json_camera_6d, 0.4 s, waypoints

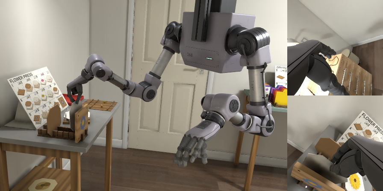R -338 30 1318, -2 96 27, -99 -6 12, 0, tips 15 41 124, 21 54 125, 5 53 125, -11 40 59, -27 38 55. L 155 210 852, -15 99 -1, 83 13 55, 96, tips 15 12 123, 26 -105 124, 5 -106 125, -16 -106 122, -40 -102 103. Base. Camera 606, 6 -96 -28
{"right": {"position": [-0.338, 0.030, 1.318], "rotation": [-0.135, 0.267, -0.954, -0.991, -0.058, 0.124], "gripper": 0.000, "thumb": [0.015, 0.041, 0.124], "index": [0.021, 0.054, 0.125], "middle": [0.005, 0.053, 0.125], "ring": [-0.011, 0.040, 0.059], "little": [-0.027, 0.038, 0.055]}, "left": {"position": [0.155, 0.210, 0.852], "rotation": [-0.541, -0.076, 0.838, 0.828, 0.128, 0.546], "gripper": 0.096, "thumb": [0.015, 0.012, 0.123], "index": [0.026, -0.105, 0.124], "middle": [0.005, -0.106, 0.125], "ring": [-0.016, -0.106, 0.122], "little": [-0.040, -0.102, 0.103]}, "base": [0.000, 0.000, 0.000]}

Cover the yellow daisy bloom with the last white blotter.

{"right": {"position": [-0.331, -0.036, 1.339], "rotation": [-0.111, 0.294, -0.949, -0.993, -0.078, 0.092], "gripper": 0.000, "thumb": [0.017, 0.054, 0.120], "index": [0.020, 0.047, 0.122], "middle": [0.005, 0.047, 0.122], "ring": [-0.011, 0.041, 0.056], "little": [-0.027, 0.039, 0.053]}, "left": {"position": [0.155, 0.209, 0.853], "rotation": [-0.541, -0.076, 0.838, 0.828, 0.128, 0.546], "gripper": 0.096, "thumb": [0.015, 0.012, 0.123], "index": [0.026, -0.105, 0.124], "middle": [0.005, -0.106, 0.125], "ring": [-0.016, -0.106, 0.122], "little": [-0.040, -0.102, 0.103]}, "base": [0.000, 0.000, 0.000]}
